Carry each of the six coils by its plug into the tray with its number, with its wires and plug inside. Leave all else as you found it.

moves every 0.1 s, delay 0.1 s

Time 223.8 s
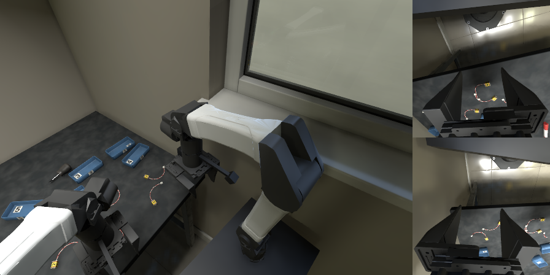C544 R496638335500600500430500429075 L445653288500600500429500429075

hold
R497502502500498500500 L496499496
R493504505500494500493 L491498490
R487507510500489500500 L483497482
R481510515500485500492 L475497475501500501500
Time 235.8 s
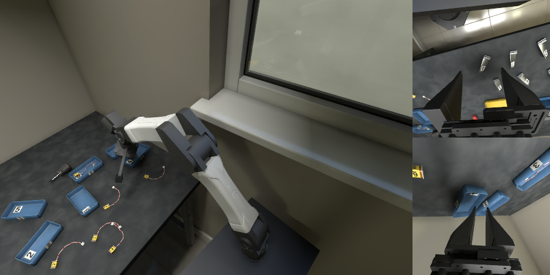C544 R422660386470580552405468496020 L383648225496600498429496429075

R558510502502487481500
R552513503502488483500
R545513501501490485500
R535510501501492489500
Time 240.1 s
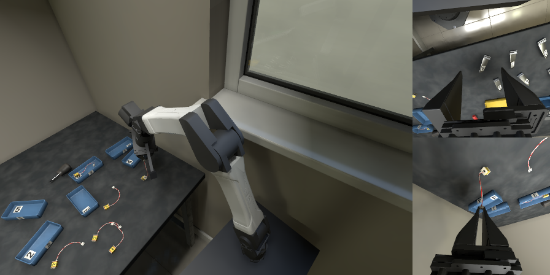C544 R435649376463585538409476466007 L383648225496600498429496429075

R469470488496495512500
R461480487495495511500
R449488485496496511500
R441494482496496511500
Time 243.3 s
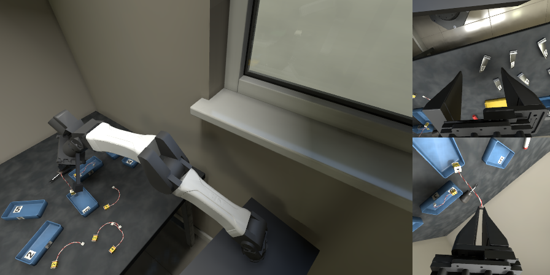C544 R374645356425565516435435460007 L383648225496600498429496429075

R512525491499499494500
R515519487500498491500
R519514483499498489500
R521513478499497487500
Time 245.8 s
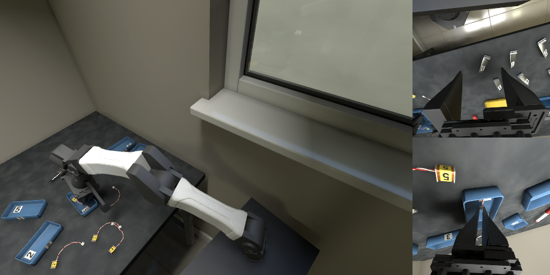C544 R386674342450586505439468427014 L383648225496600498429496429075

hold
hold
R502493501
R505484502501499500500
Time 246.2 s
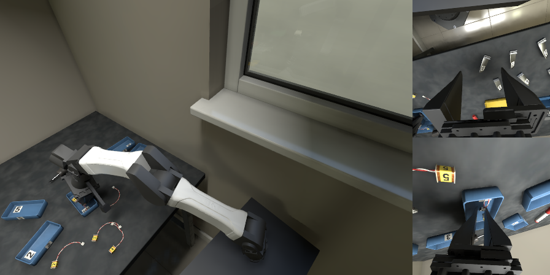C544 R386674342450586505439468428014 L383648225496600498429496429075

R510478498502498498500
R514475495504496496500
R519473493507494493500
R524473488509492489500
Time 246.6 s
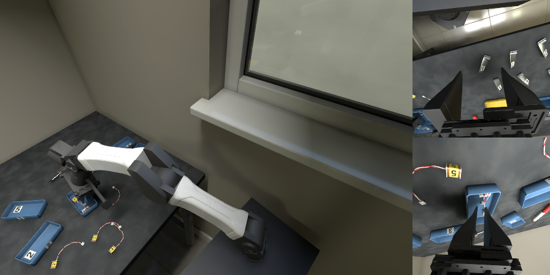C544 R390667341453588506440474424014 L383648225496600498429496429075

R529482483510489485500
R531492481510487482500
R531497481510486481500
R529496481511486483500
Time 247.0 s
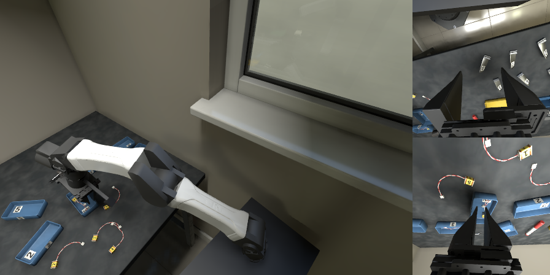C544 R402662335472595512449496414014 L382648225496600498429496429075

R529503482510486482500
R530513483508486480503
R526515486506488482500
R521513489504490484500
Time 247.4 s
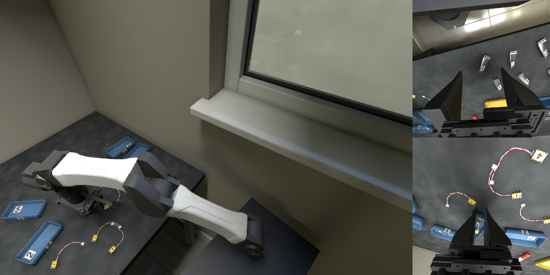C544 R413664328493598521468517407017 L383648225496600498429496429075

R515512492503492488500
R511513493502495491500
R507510495501497495500
hold
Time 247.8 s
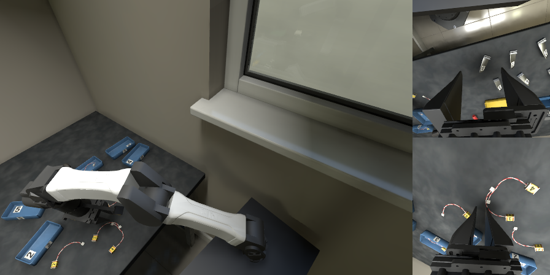C544 R418668325505597524479525405017 L382648225496600498429496429075

hold
hold
R498509498
R495517496500499500500
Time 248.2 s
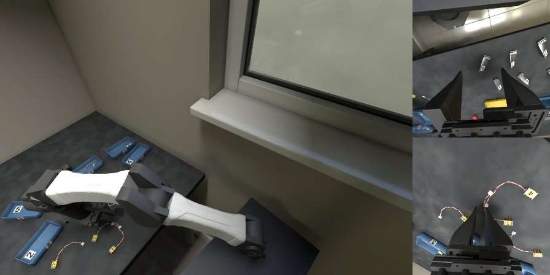C544 R419669325506597524480525405017 L383648225496600498429496429075

R496520496499499501500
R498518498
R501515499
R500510498
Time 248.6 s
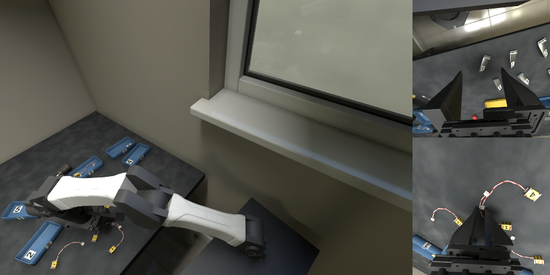C544 R418676324505597523480524405017 L382648225496600498429496429075

R500506498
R501506500
R501506500
hold
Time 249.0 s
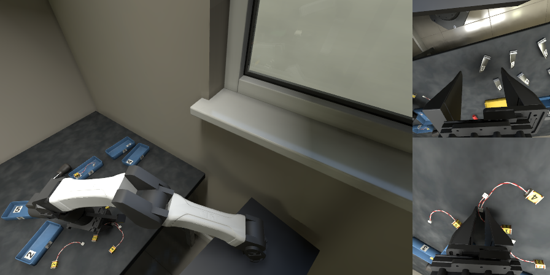C544 R418676324504597523480524405017 L383648225496600498429496429075

hold
R500507498500500499490
hold
hold
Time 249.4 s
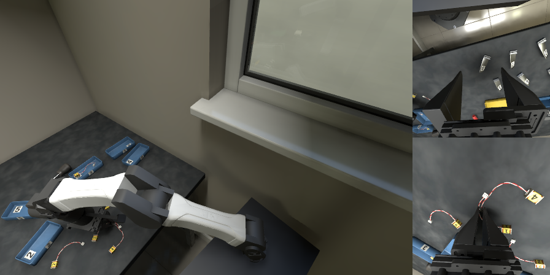C544 R418677324504597524480524405007 L383648225496600498429496429075

R500507499500500499497
hold
hold
R500507499499500500500
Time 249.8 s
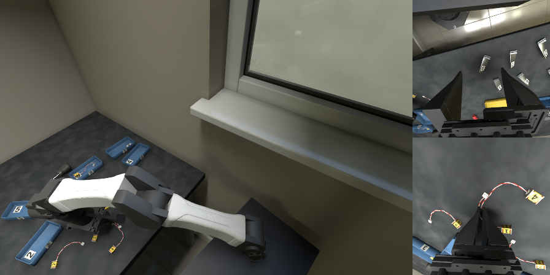C544 R418677324505597524480525405007 L383648225496600498429496429075

hold
hold
R500495497500500501500
R499482497500500502500
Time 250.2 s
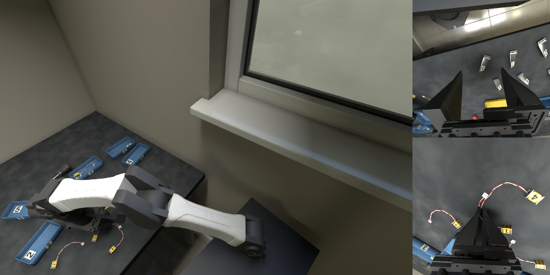C544 R418676323504597524480524405007 L383648225496600498429496429075

R500474492501500503500
R501470484502501504500
R504465476503501505500
R506461471504500506500
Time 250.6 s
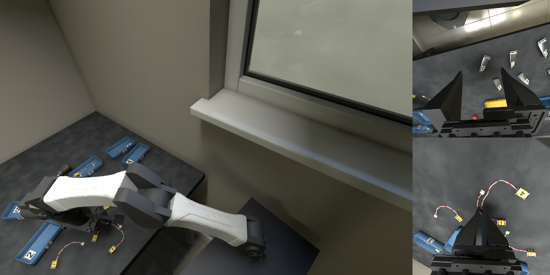C544 R419666318501597526479526406007 L383648225496600498429496429075

R508459468505500507500 L500500499
R509459469506500507500
R508461481507501507500
R505462497507501507500
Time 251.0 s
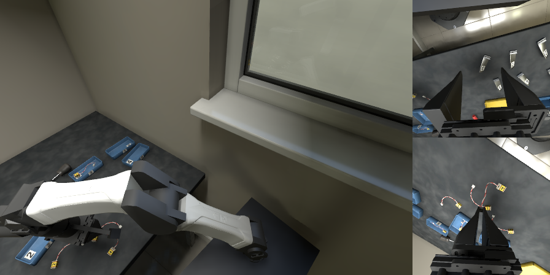C544 R422651308492594533476531408007 L382648225496600498429496429075

R502465516507500508500
R499468532507500508500
R498478547507501508500
R496488555507501508500
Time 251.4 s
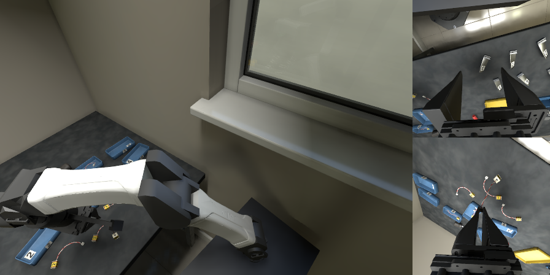C544 R421640318483589541472536411007 L382648225496600498429496429075

R496496562507500508500
R495498563507500508500
R495498566507500508500
R495497567507500508500
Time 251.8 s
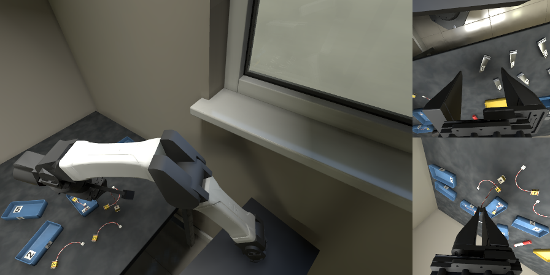C544 R419640342474583549468541415007 L382648225496600498429496429075

R494498566507500508500
R493499565506500508500
R492498565506500508500
R491498565506500508500
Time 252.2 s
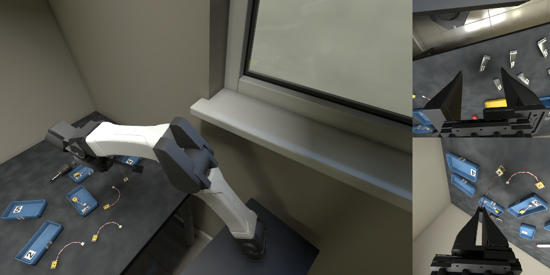C544 R416639368466575556463544418007 L382648225496600498429496429075

R492500558506500506500
R494501548505500505500
R497501537504500504500
R498500526503500503500
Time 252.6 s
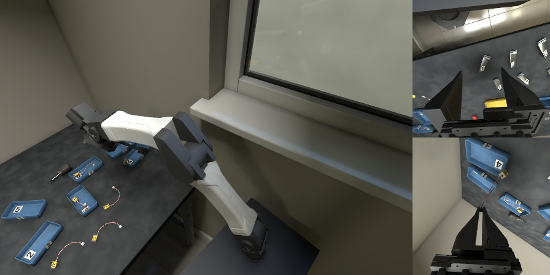C544 R414639387460568561460547421007 L382648225496600498429496429075

R498499515
hold
R499500503500500501500
hold
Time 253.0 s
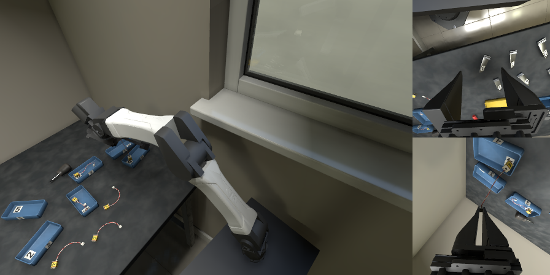C544 R413638390459567562458547422007 L382648225496600498429496429075

hold
hold
hold
hold
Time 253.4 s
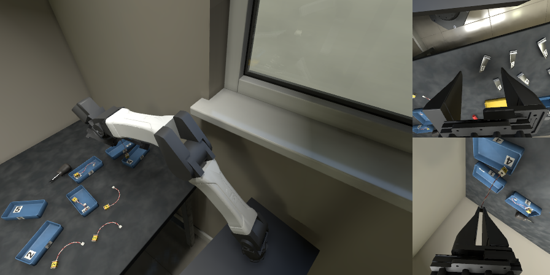C544 R413638390459567562458547422007 L382648225496600498429496429075

hold
hold
hold
hold
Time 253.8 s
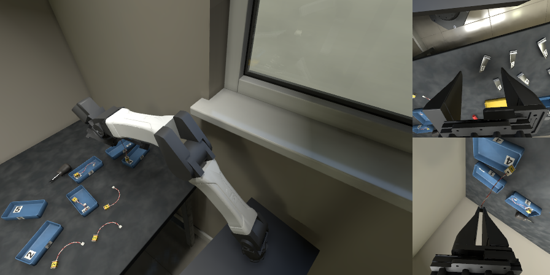C544 R413638390459567562458547422007 L382648225496600498429496429075

hold
hold
hold
hold
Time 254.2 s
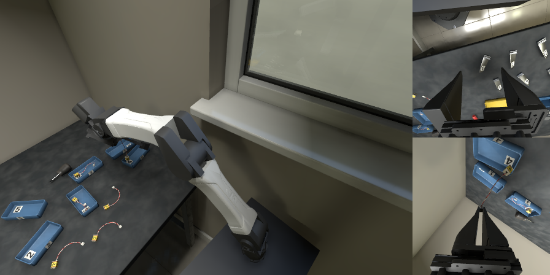C544 R413638390459567562458547422007 L382648225496600498429496429075

hold
hold
hold
R501507501
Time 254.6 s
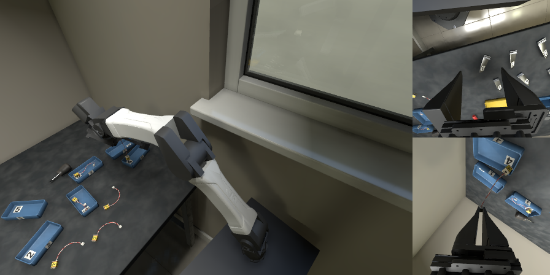C544 R413638390459567562458547422007 L382648225496600498429496429075

R502513502
R503522503499500499500
R503527506
R504530511
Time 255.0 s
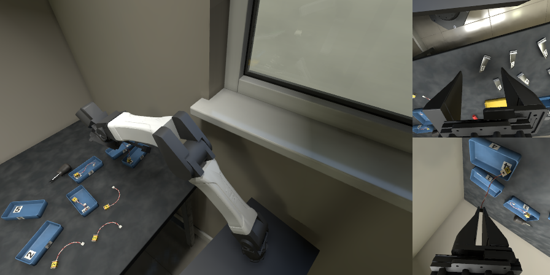C544 R414645391459568562459547422007 L382648225496600498429496429075

R507531515499500500500
R511529521498500499500
R514526526498499499500
R516525529497499499500
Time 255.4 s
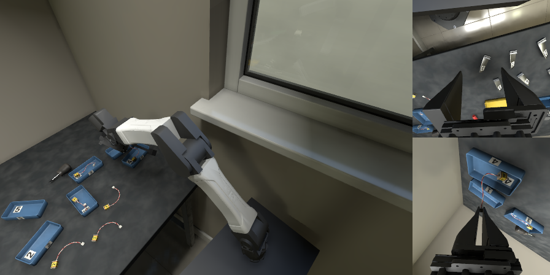C544 R418655399459568561459546421007 L382648225496600498429496429075

R517525529496498499500
R516525527492497497500
R512523523488496496500
R505520514483495498500
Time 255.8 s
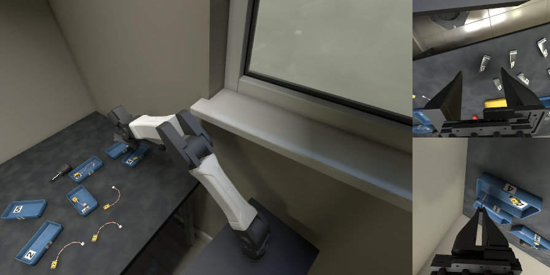C544 R423664409460575552463539416007 L382648225496600498429496429075

R500520503480493499500
R496521493482494501500
R494522489485495502500
R495520490490497502500
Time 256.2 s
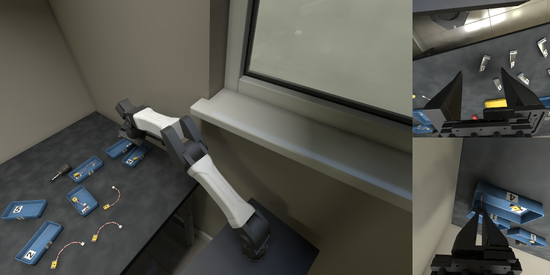C544 R422671409455584530470518406007 L382648225496600498429496429075

R494515492494498502500
R499510497
hold
R500504499499500500500
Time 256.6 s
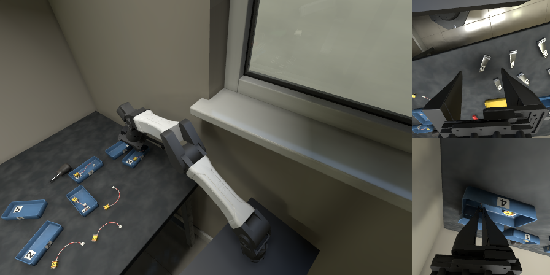C544 R420674407453584526471513405007 L382648225496600498429496429075

hold
R500504499499500500507
hold
hold
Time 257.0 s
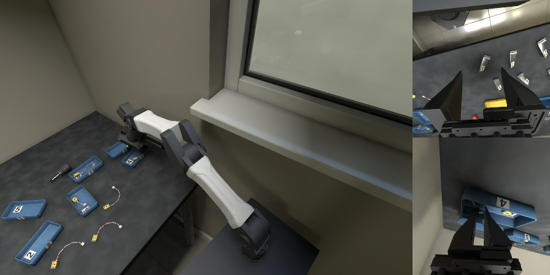C544 R420674407453584525471512405014 L382648225496600498429496429075

hold
R501502499
R502494497
R504485494
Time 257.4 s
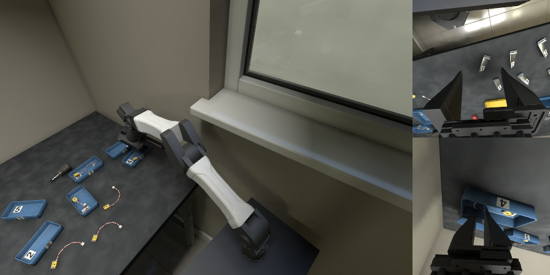C544 R420673406453584525472512405014 L382648225496600498429496429075

R506478487498501499500
R505475479498502498503
R505474468497504496500
R504475457495504495500
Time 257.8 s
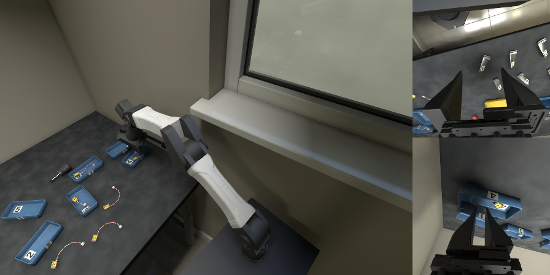C544 R423666399457587524469510405017 L382648225496600498429496429075

R502480446493505493500
R501487440492506492500
R502492437492507491500
R504495437492508490504
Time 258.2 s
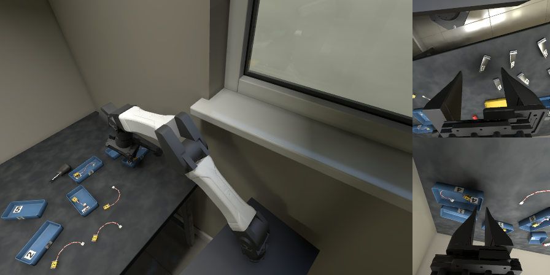C544 R423661376467593517463504407017 L382648225496600498429496429075

R504497438492508490500
R503500437493507490500
R503502438493507490500
R503505438493507490503
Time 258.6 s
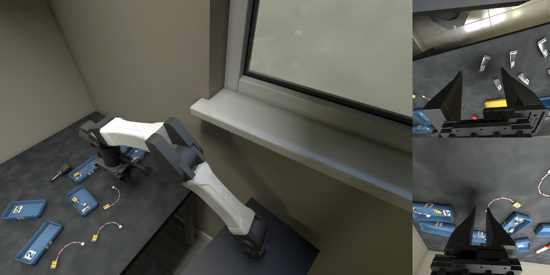C544 R424662352482598509454500411021 L382648225496600498429496429075

R503508440494508490500
R503513443494507490500
R502515451495506491500
R503515459496505492500
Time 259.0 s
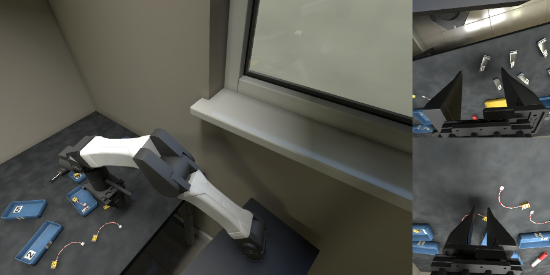C544 R424665330494600502446499416024 L382648225496600498429496429075

R502513470497503494500
R501511479498502496500
R501508488
hold
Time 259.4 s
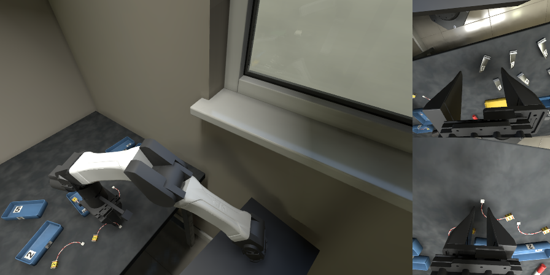C544 R425669321499600500443500418024 L382648225496600498429496429075

R501503498
hold
R500503498
R500510499499502500500
R501518499499503499500
R502521498499502499500
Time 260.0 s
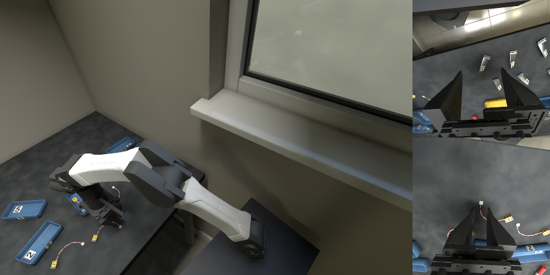C544 R425671321499600500442499418024 L382648225496600498429496429075

R502518499
R501513499
R500511499
R500509500
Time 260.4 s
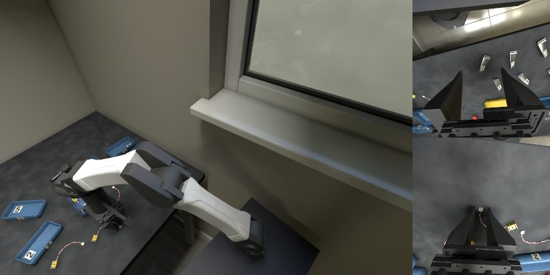C544 R425676321500600500441499419024 L382648225496600498429496429075

R501507501
hold
R501505499499500499483
hold
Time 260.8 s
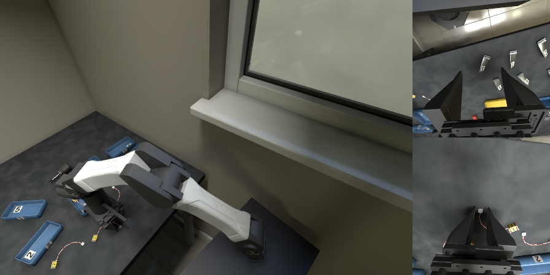C544 R425677321500600500441499419024 L382648225496600498429496429075

hold
R501505500500501499497
hold
hold
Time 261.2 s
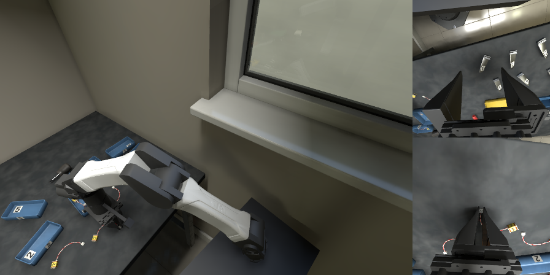C544 R425677321499600499441499419007 L382648225496600498429496429075

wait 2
R500495500500500500500
R497485499501501501500
R492478497504505501500
R485474493506508501500
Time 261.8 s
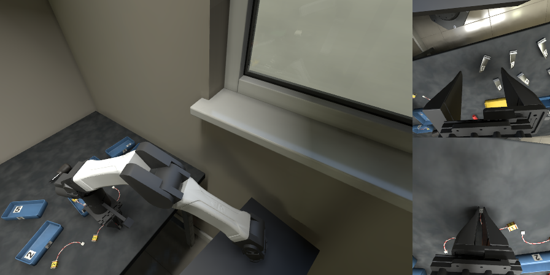C544 R424675321500600500440500420007 L382648225496600498429496429075

R477466486508513502500
R472460482510517504500
R471458480512521509500
R473460482513524514500
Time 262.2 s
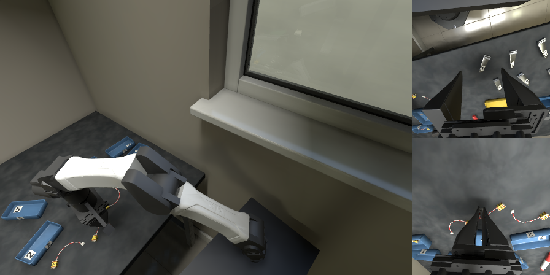C544 R415660316495599512426505433007 L382648225496600498429496429075

R478466494513527515500
R482468510513527515500
R486470527513526515500
R489472542513526515500
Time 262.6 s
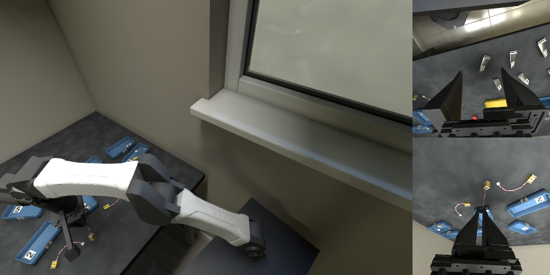C544 R407649315485593533407498463007 L382648225496600498429496429075

R490482554512526513500
R490493561512525512500
R490498565512524513500
R491500566512523514500
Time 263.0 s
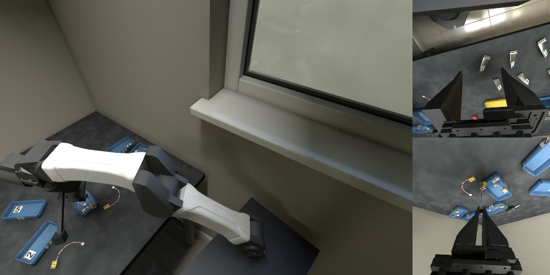C544 R403643336485583553401485495007 L382648225496600498429496429075

R490502565511522515500
R489501565511521516500
R488499566511520517500
R489498567511519517500
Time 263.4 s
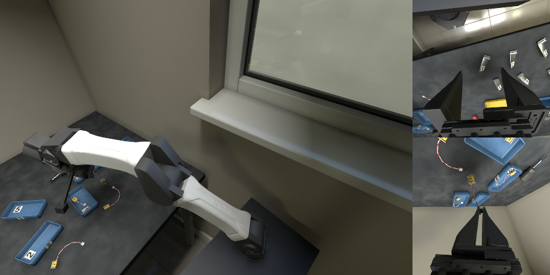C544 R398643361486571569409463520007 L382648225496600498429496429075

R489498567511518520500
R489500566511517522500
R490501559511514520500
R491501550509511517500
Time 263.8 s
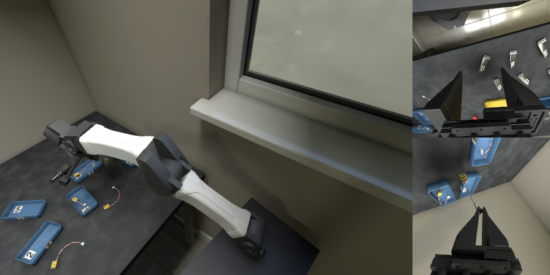C544 R394642387486556581429437531007 L382648225496600498429496429075

R494500539507508514500
R495499528505506511500
R497498517
R499500508
